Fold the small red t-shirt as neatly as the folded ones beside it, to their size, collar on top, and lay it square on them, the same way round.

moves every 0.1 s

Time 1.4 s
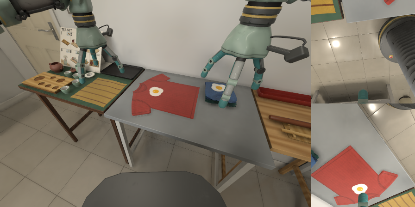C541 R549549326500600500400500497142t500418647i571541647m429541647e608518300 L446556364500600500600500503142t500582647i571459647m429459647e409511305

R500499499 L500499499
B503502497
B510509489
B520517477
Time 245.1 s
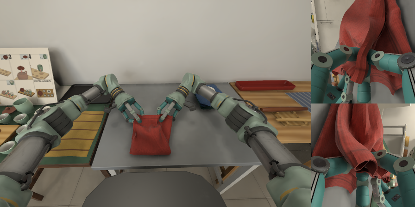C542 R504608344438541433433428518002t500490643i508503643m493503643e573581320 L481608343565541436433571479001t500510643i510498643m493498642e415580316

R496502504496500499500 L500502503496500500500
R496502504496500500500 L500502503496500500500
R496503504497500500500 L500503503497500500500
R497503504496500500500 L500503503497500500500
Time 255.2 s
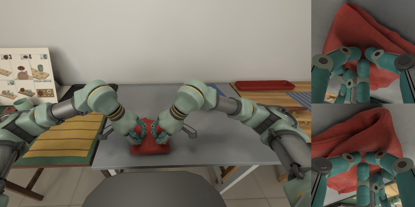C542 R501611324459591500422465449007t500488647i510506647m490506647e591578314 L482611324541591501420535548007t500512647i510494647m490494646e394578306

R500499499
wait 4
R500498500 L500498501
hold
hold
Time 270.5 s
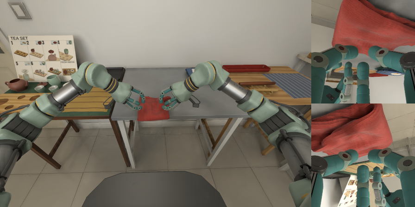C542 R512602361438576519434463435018t500483647i514508646m485508647e601580309 L482602360561576522431537562018t500517646i515492646m485492646e397581303

R502499484522498509500t500496500i503502500m497502500 L499499484522502492500t500504500i504497500m496498500
R501499485519498507500t500496500i503502500m497502500 L500499484519501494500
R501499485516499505500i503502500m497502500 L500500485516501496500t500504500i504498500m496498500
R500501485514499503500t500496500i504502500m496502500 L501501485514500499500t500504500i504498500
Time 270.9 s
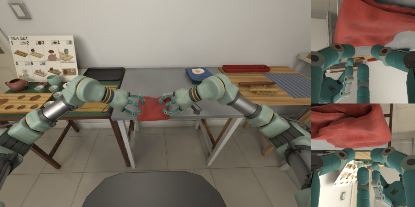C542 R512602357432565533438473426026t500479647i518510646m482510647e607588301 L482602356567565537434528570026t500521646i518489646m482490646e391588295

R500502485513500501500i504502500m497502500 L501501486513500500500t500505500i504498500m496498500
R500502486512500501500t500495500i505503500m496503500 L501502485512500500500t500505500i504498500m496497500
R500502486512500500500i503502500m497502500 L501502485512500500500t500504500i504498500m496497500
R500503486512500500500t500495500i505503500m495503500 L501504486512500500500t500504500i504497500m496497500
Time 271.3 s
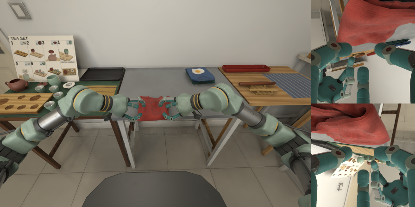C542 R512603353431559541438482423036t500474647i522513646m478513647e610592297 L483603352567559545434518573037t500527646i523487646m477487646e388592290

R500504486512500500500i503502500 L501504487512500500500t500504500i504497500m496498500
R500505487512500500500t500495500i505503500m495503500 L501504488512500500500t500505500i504497500m495498500
R499505488511500501500 L501504488512501500500t500504500i504498500m496498500
R499505490511500501500t500494500i505503500m495503500 L501505489511500500500t500505500i504498500m496497500
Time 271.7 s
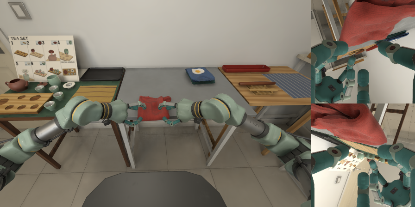C542 R512604350431553549438492422047t500469647i527516646m473516647e612596293 L483604349567553552434509575047t500532646i527484646m472484646e386596286

R499505491511500501500t500497500i503502500m497501500 L501505491512500500500t500504500i504498500m496498500
R500505493512500500500t500495500i505503500m495502500 L501505493511500501500t500505500i504498500m496497500
R499504494512500500500i503502500 L501505495511500501500t500504500i504498500m496498500
R499505496511500500500t500495500i504502500m496502500 L501505496511500501500t500503500
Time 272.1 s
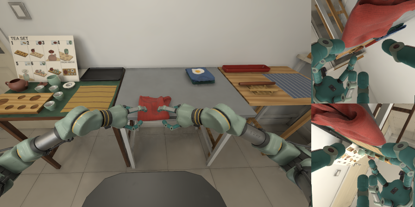C542 R512606348431547555438501421057t500464647i532519647m468518647e613601288 L483606347567547558435499576058t500537646i532482647m468481646e385600282

R499505497510500500500m497502500 L501505497510500500500t500503500i504498500m497498500
R499506498510500501500t500497500i503502500m497502500 L500506497510500500500
R499507498510500501500t500497500i503502500m497502500 L500506497510500500500t500503500i503498500m497498500
R499508498509500501500t500497500 L501508497510500500500
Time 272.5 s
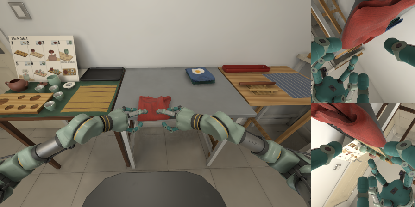C542 R512608347430540559438509422065t500460647i535520647m465520647e613605284 L483608347566541563435491575064t500540646i535480647m465480646e385605278

R499508498509500500500t500496500i503502500m497502500 L501509497509500500500t500503500i503498500m497498500
R498508498509500500500e494520485 L501509498509500500500t500503500
R498509498510500500500t500497500i503502500m497502500e488529480 L501509499509500500500t500504500i503498500m497498500e506519484
R498509498510500500500e483536475 L501509499510500500500e511526481
